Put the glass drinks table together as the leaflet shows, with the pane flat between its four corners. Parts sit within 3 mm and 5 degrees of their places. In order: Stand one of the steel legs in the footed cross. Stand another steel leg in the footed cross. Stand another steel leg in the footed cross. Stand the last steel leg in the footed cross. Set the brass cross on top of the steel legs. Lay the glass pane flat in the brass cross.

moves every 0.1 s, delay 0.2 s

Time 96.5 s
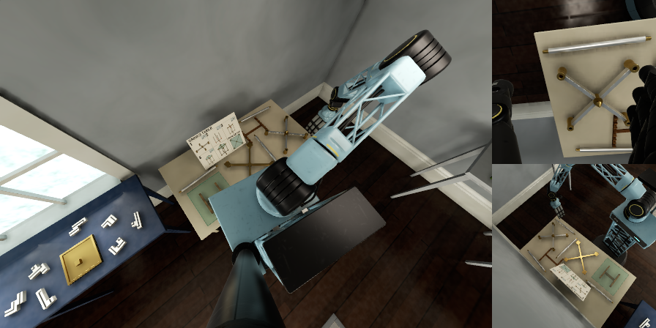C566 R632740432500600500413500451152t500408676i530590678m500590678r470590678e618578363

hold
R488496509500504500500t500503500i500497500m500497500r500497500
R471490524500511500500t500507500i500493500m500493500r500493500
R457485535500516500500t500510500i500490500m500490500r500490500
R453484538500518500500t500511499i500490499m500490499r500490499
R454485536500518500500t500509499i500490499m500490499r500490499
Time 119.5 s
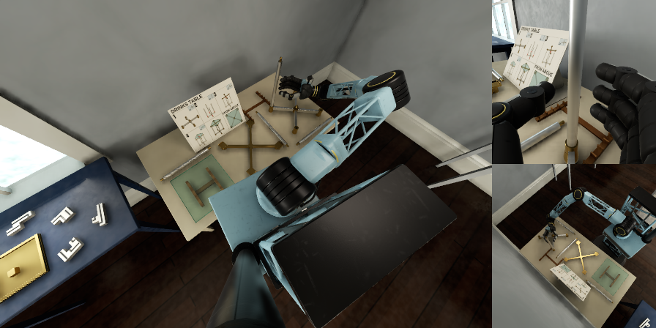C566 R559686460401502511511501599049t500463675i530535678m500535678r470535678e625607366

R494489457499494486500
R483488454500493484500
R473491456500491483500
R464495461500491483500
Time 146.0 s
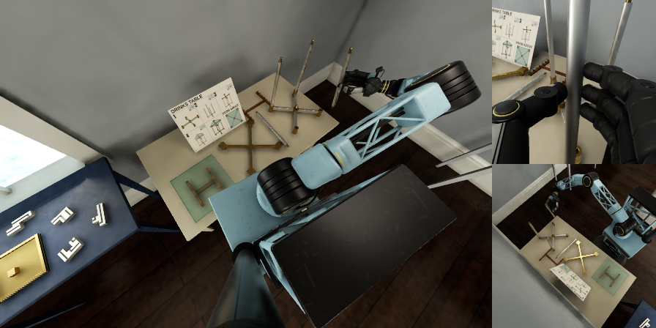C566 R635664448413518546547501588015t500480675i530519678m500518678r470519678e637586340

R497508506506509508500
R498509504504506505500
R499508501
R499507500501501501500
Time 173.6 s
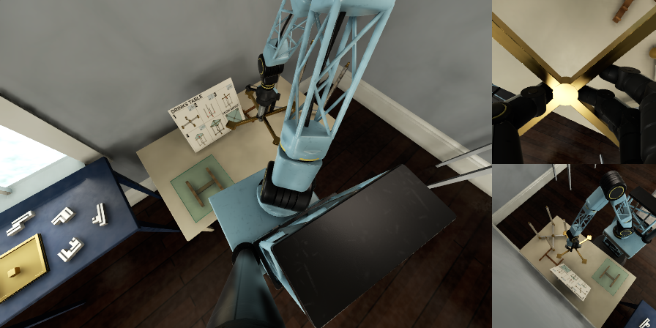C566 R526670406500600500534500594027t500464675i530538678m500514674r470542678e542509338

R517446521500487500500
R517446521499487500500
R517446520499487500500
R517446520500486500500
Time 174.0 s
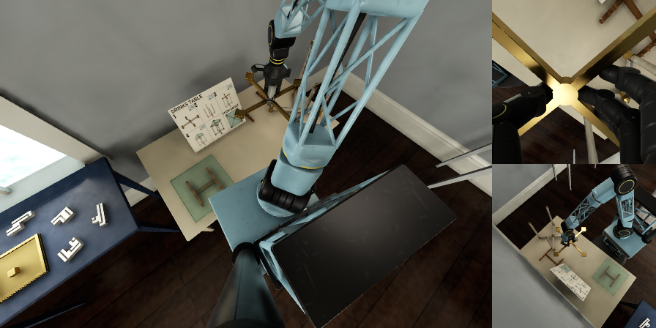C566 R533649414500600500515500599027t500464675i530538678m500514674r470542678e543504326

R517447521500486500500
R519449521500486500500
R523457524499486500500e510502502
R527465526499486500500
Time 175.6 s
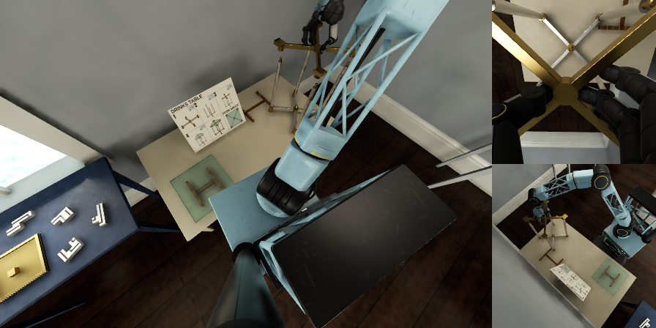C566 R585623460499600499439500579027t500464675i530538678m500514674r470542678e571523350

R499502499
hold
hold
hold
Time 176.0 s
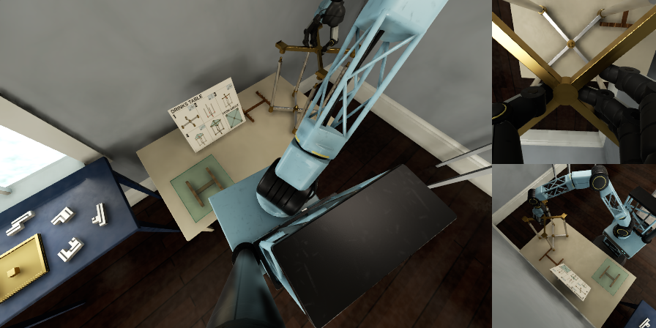C566 R586624461500600500437500578027t500464675i530538678m500514674r470542678e572523350

R500497500
R500498500
R500504499
R500511498499501500500
R501513498
R501511499
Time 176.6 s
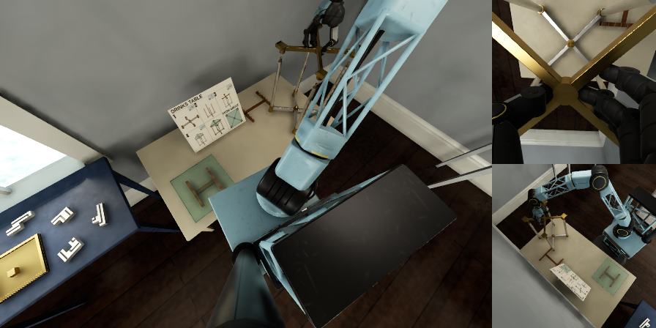C566 R586626461500600500438500578027t500464675i530538678m500514674r470542678e572524351

R500507499
R499506499
R499506499
R500506499e505503501
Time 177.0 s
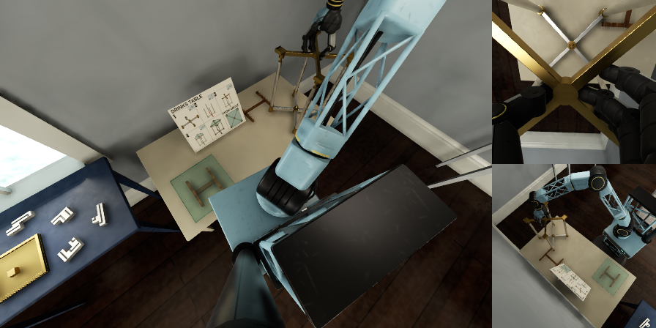C566 R587631461500600500438500579027t500464675i530538678m500514674r470542678e573525352

R500506500e505503502
R500506500
R499504500
R499502499
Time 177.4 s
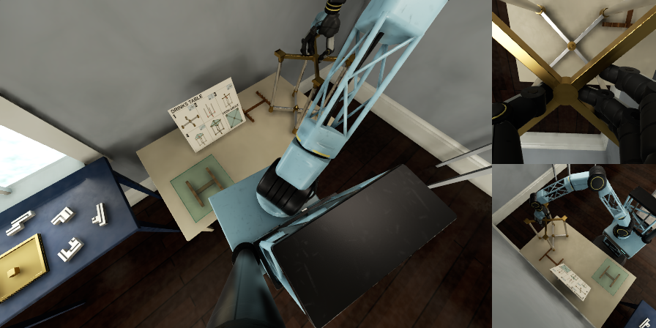C566 R587635461500600500438500579027t500464675i530538678m500514674r470542678e574526353

hold
hold
Rt500528491i500477494m500496498
hold
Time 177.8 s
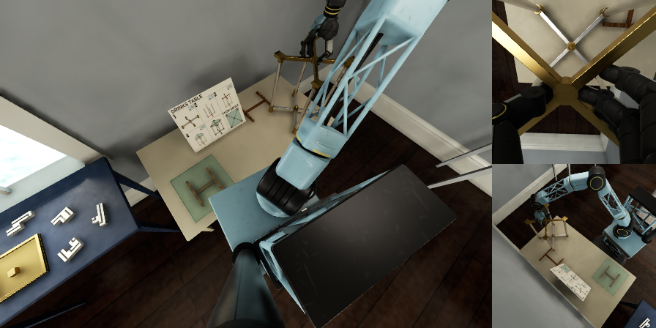C566 R587637461499600500438500579027t500464675i530538678m500514674r470542678e575526353

hold
hold
hold
R499499499
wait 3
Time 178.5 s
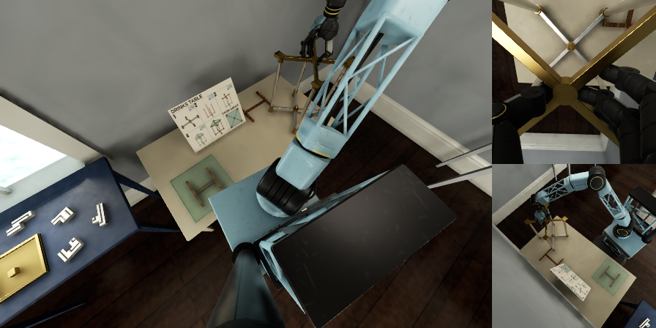C566 R586637461499600500438500579027t500464675i530538678m500514674r470542678e575526353

R500500500
R500501499
hold
R500501499
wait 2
R500503500t500515496i500488498m500498499r500489498
Rt500499500i500499500m500499500r500499500
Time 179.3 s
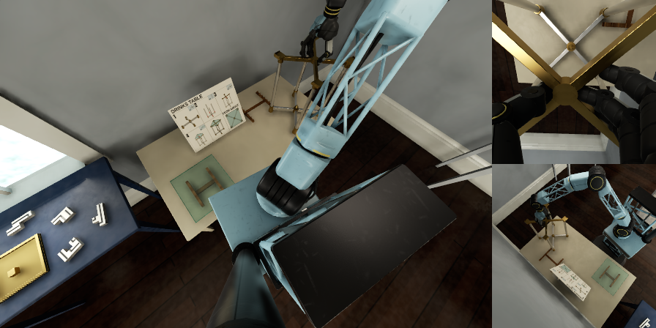C566 R587637461499600500438500579027t500463675i530538678m500514674r470542678e575526353

Ri500501500m500501500r500501500
hold
R500503499t500501500i500501500m500502500r500501500
R500502499500500500500t500499500m500502500r500501500
Rt500496500i500504500m500506501r500504500
R500500500t500490500i500508500m500516503r500509500
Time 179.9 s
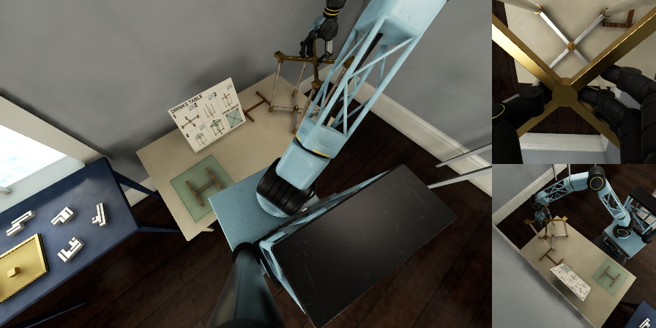C566 R587638461500600500438500579031t500461676i530541678m500515674r470544678e575526353

Ri500509500m500521503r500510500
Rt500495500i500507500m500521503r500505500
Ri500501500m500516502r500499500
Ri500497500r500496500
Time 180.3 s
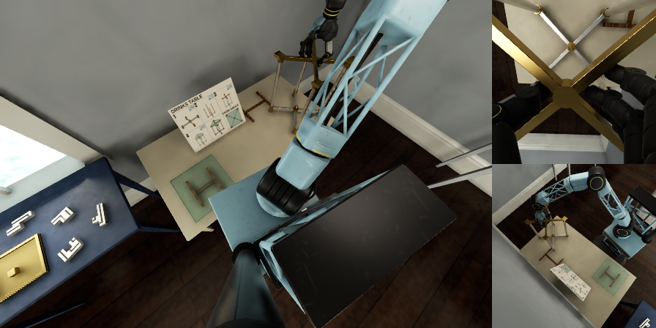C566 R587638461500600500438500579055t500454676i530548678m500532677r470552678e575526353

R500490500i500496500r500496500
R500472500i500496500r500496500
R500458500m500501500r500497500
R500454500r500497500
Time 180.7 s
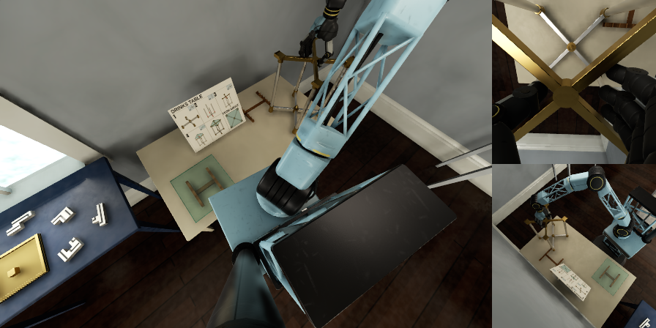C566 R587635461500600500438500579067t500453675i530547678m500543678r470549678e574525352

R500464500r500497500
R500482500r500497500
hold
R500501500
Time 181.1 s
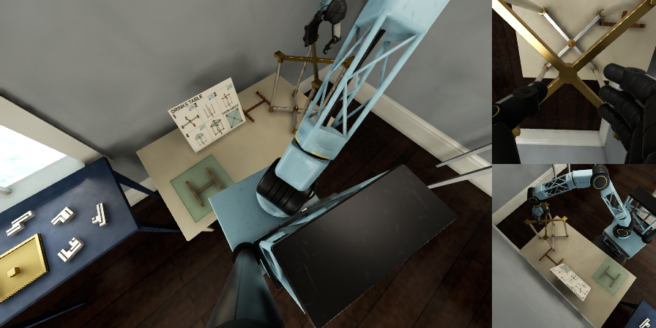C566 R587619461500600500438500579067t500453675i530545678m500544678r470546678e571522349

hold
B498500500
B493500501
B486500502
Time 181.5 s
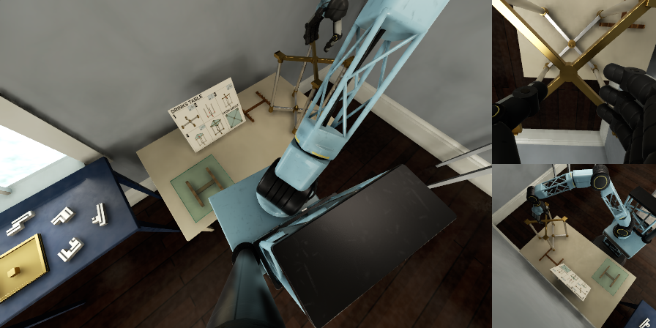C566 R587619461500600500438500579067t500453675i530545678m500544678r470545678e572522349

B478500504
B470500505
B463500506
B456500507
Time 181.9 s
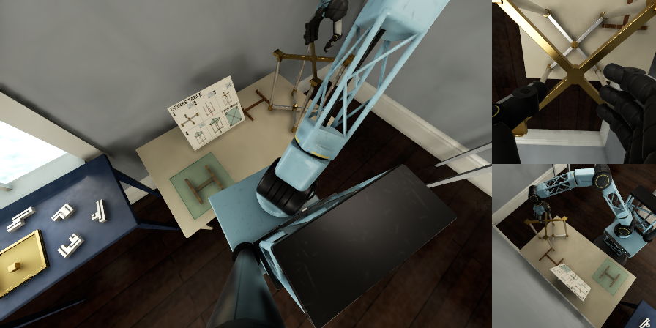C566 R587619461500600500438500579067t500453675i530545678m500544678r470545678e572522348

B450500508
B444499509
B439499510
B434499510
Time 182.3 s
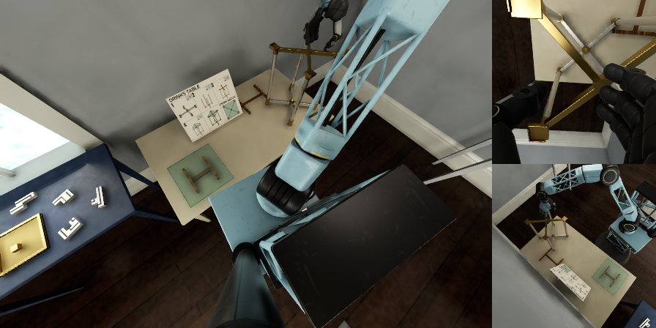C566 R587619461500600500438500579067t500453675i530545678m500544678r470545678e573522347

B430499510
B427499511
B426499511
B425499511
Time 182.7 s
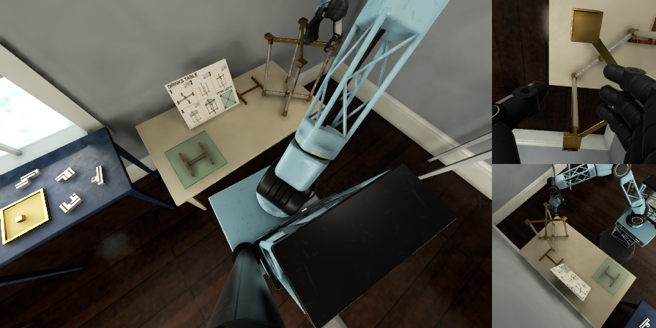C566 R587619461500600500438500579067t500453675i530545678m500544678r470545678e573522346

B424499511
B424499511
B425499511
B427499511
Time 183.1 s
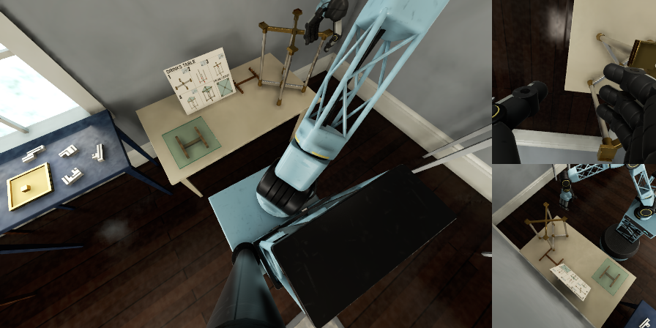C566 R587619461500600500438500579067t500453675i530545678m500544678r470545678e573522346

B430499510
B434500510
B439500509
B444500509
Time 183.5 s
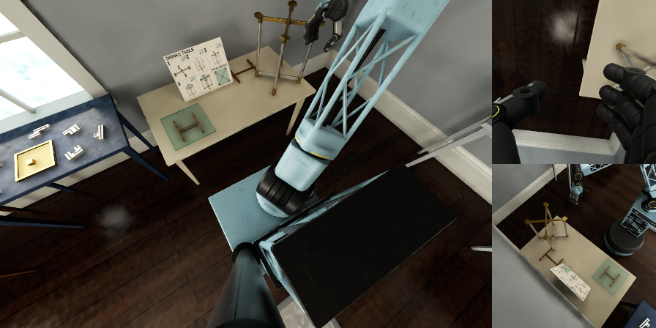C566 R587619461500600500438500579067t500453675i530545678m500544678r470545678e573522347

B449500509
B456500508
B463500507
B470500505
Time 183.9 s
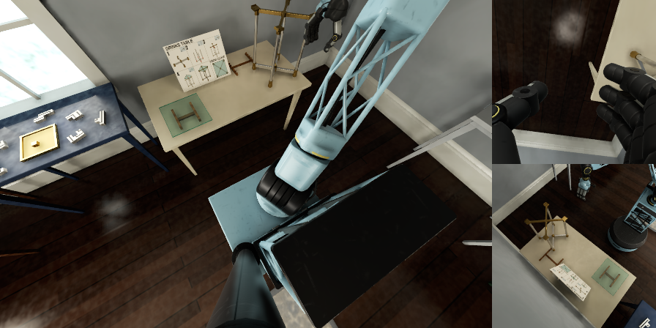C566 R587619461500600500438500579067t500453675i530545678m500544678r470545678e572522348

R499500501 B477500504
B485500503
B493500502
hold
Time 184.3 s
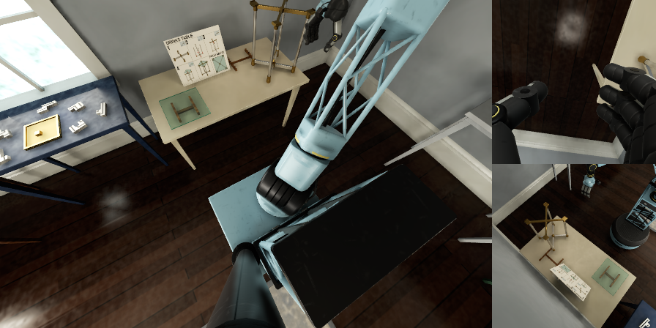C566 R586619461499600500438500579067t500453675i530545678m500544678r470545678e571522349

hold
hold
hold
R480511495503501502500t500503500i500497500m500497500r500497500
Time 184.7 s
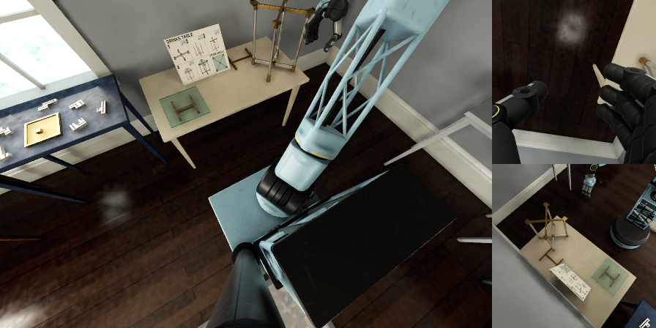C566 R587619461500600500438500579067t500453675i530545678m500544678r470545678e571522349

R460523490505501504500t500506500i500494500m500494500r500494500
R448529486507501505500t500509500i500491500m500490500r500491500
R449529487507501505500t500511500i500489500m500489500r500489500
R451529488507502506500t500512500i500488500m500488500r500488500
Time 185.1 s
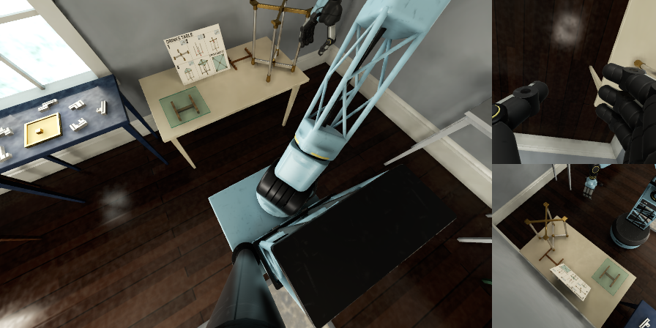C566 R576625459496600504439494579061t500456676i530542678m500541678r470541678e568518345

R450528488507501506500t500511500i500494500m500495500r500494500
R450529487507501506500t500505500i500495500m500495500r500495500
R450529487507501505500t500504500i500496500m500497500r500496500e494495493
R450529487507502505500t500506499i500495499m500495499r500495499
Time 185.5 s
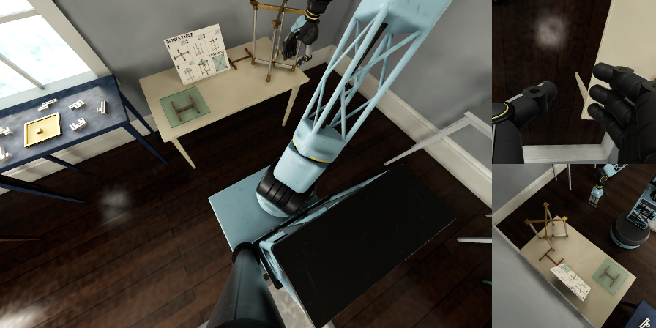C566 R555637454489598514441482579038t500469676i530531678m500530678r470530678e563514341

R450529487507501506500t500501500i500498500m500499500r500499500
R450529488508501506500t500504499i500497499m500497499r500497499
R450529488508501505500t500499500i500500501m500501500r500500501
R450529488507501505500i500500501r500500501
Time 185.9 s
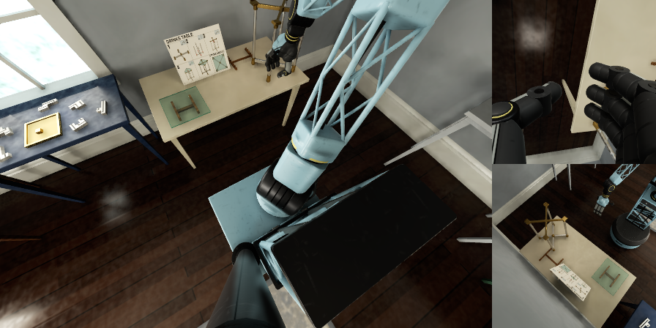C566 R535649449482595524445470578031t500472675i530527678m500526678r470527678e560513340

R449529487507501505500i500501500r500501500
R450529487507502505500t500499501
R450529487507501505500
R449529488507501505500
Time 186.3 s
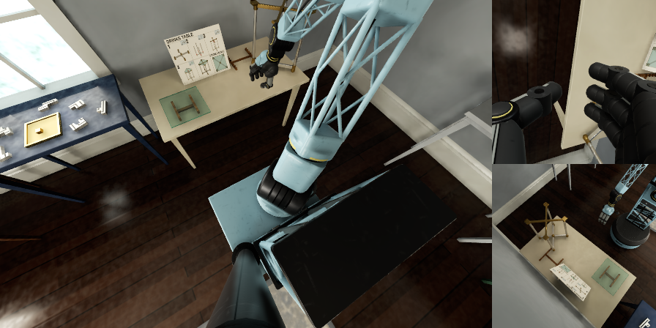C566 R514661444477591534449459575031t500472675i530527678m500527678r470526678e554514345

R451529488508501505500
R450529488508501505500
R451528488507501505500
R451529489507501505500
